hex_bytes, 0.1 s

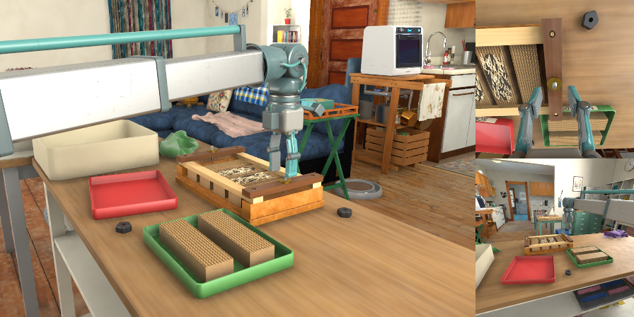R 98 266 873, 0 100 0, 55 0 -83, 43. Camera 1179, 0 27 96, 100 0 0

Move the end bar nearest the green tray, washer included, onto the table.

8067FC8598008008008C0
